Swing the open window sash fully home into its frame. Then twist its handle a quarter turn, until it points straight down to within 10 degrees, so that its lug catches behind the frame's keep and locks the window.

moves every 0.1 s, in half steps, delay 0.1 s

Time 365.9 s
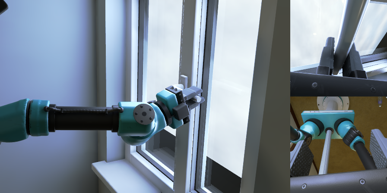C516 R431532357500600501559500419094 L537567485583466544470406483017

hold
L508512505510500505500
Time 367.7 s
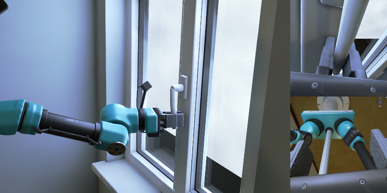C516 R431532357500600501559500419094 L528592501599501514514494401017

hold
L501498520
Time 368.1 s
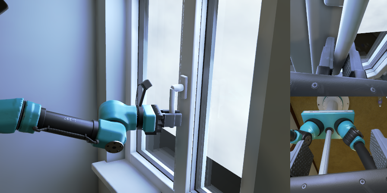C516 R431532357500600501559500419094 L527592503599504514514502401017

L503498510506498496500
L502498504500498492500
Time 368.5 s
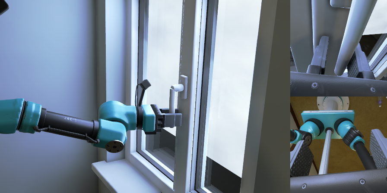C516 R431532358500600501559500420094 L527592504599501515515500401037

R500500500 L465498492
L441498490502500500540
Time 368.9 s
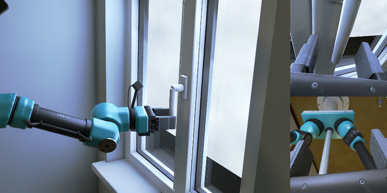C516 R431532358500600501559500419094 L520592502599500515515500401065

L411500488
L427502491
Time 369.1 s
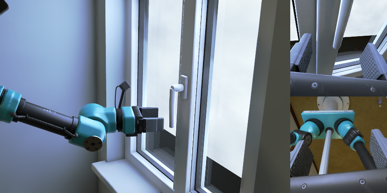C516 R431532358500600501559500419094 L510592501599500515515500401083

L460502495
L488500497
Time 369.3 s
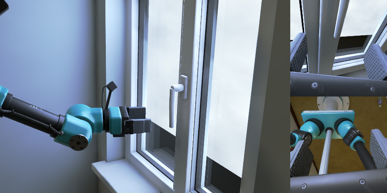C516 R431532358500600501559500419094 L502592499599500515515500401094

hold
hold
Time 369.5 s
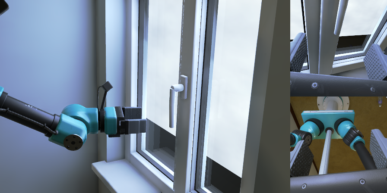C516 R431532358500600501559500419094 L500592499599500515515500401094

hold
hold
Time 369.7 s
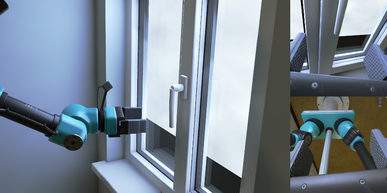C516 R431532358500600501559500419094 L500592499599500515515500401094

hold
hold
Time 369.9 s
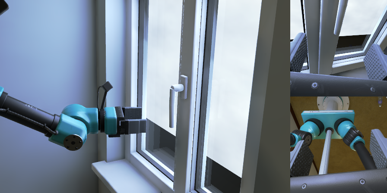C516 R431532358500600501559500419094 L500592499599500515515500401094

hold
hold
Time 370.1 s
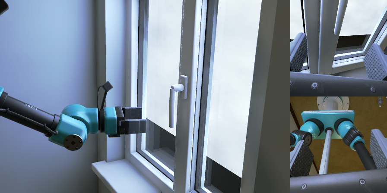C516 R431532358500600501559500419094 L500592499599500515515500401094

hold
hold
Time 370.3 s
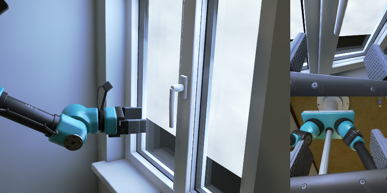C516 R431532358500600501559500419094 L500592499599500515515500401094

done
